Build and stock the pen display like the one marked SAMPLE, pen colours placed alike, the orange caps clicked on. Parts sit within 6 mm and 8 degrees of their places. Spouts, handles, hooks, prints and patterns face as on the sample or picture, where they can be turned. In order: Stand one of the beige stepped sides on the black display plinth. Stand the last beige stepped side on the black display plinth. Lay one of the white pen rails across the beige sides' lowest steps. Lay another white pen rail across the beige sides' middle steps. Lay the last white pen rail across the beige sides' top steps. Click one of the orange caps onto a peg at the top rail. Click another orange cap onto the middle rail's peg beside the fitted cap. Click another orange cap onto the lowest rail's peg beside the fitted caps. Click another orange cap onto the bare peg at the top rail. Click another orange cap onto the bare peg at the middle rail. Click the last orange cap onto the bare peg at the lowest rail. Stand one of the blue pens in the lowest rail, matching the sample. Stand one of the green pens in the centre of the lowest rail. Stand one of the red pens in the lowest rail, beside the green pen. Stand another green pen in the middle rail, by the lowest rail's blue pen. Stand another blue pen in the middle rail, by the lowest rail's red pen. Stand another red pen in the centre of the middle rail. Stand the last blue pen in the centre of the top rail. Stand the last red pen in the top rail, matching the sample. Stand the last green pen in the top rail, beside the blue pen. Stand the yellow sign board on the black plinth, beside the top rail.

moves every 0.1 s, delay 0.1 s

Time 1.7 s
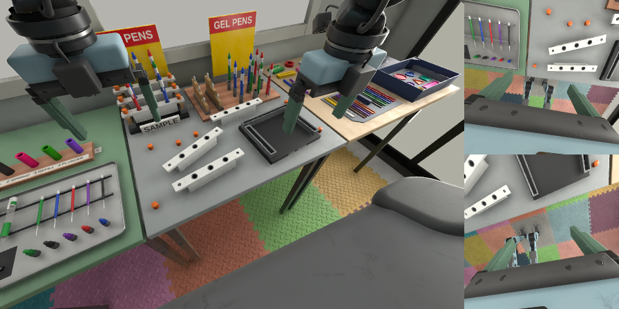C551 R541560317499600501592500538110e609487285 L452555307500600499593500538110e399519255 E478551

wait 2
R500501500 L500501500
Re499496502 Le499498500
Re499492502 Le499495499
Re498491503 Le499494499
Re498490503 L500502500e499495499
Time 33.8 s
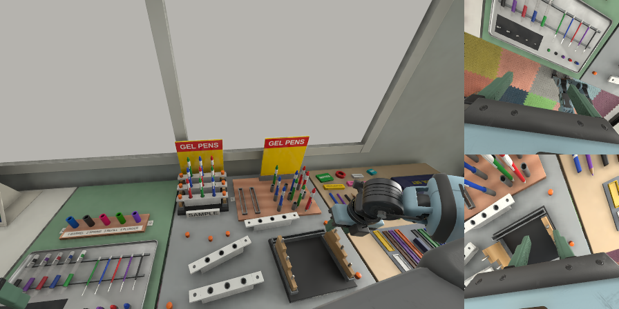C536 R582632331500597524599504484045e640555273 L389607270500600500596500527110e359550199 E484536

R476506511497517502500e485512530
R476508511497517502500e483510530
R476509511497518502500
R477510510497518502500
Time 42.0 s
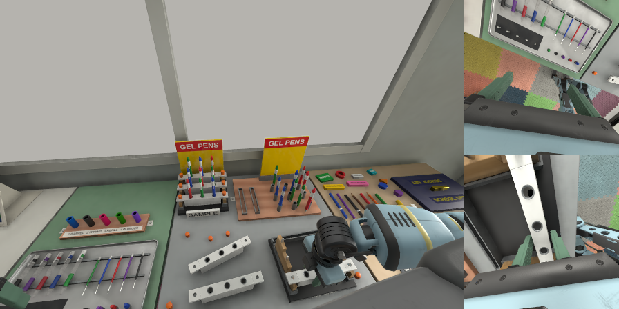C536 R561655305501600500518500402036e630570287 L389608270500600500596500527110e359550200 E484536

R500485500500500500510
R499473500
R496465500
R487466499500499500500
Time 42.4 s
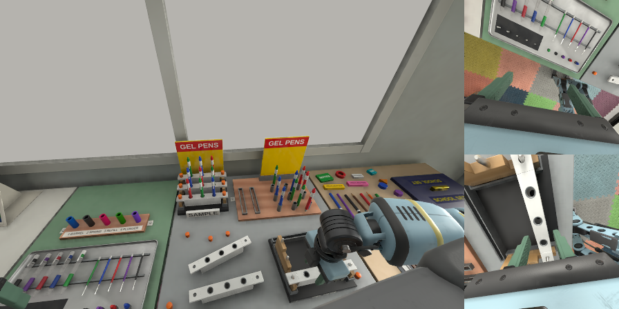C536 R561646305501600500518500402046e631568286 L389608270500600500596500527110e359550200 E484536

R476474497
R464488496
R456500495500499500500e464519535
R452507494
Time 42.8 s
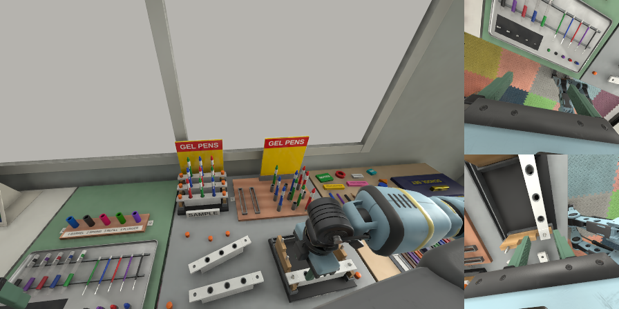C536 R546638303501600500520500402046e621571297 L389608270500600500596500527110e359550200 E484536

R451510495500499500500
R450512494500498500500
R451512494
R451511495500499500500
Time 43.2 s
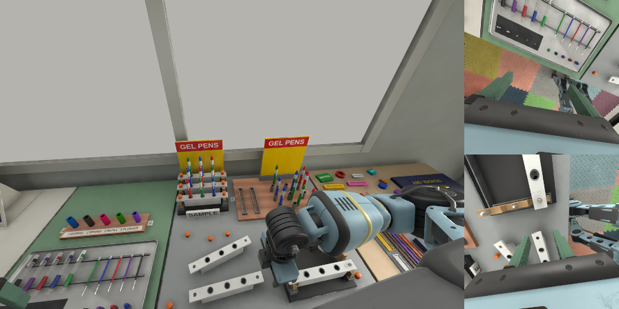C536 R524643301501600500522500402046e599582309 L389608270500600500596500527110e359550200 E484536

R451511494
R451512494500499500500
R452512495500498501500e451511507
R457510495
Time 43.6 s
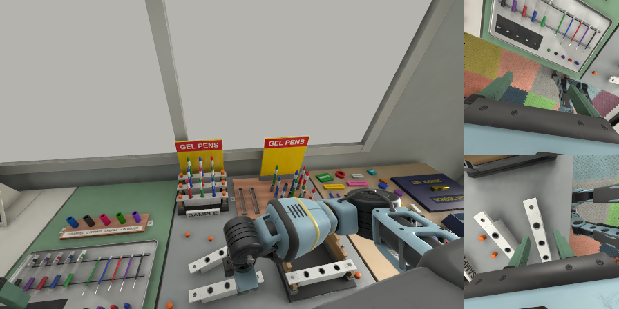C536 R502648298501600500523499403046e577590314 L389608270500600500596500527110e359550200 E484536

R464508496
R476506497
R486503498
R494501499
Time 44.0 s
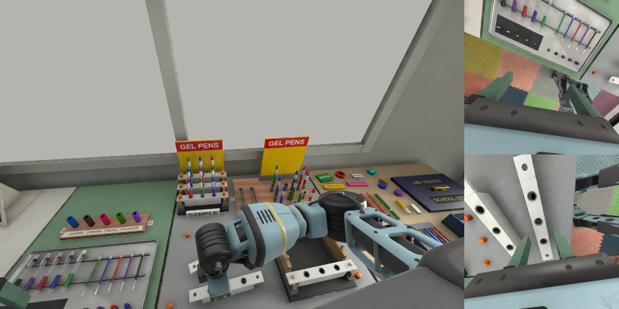C536 R490651297501600500524500403046e565592313 L389608270500600500596500527110e359550200 E484536

hold
hold
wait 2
R500507501
R501514501
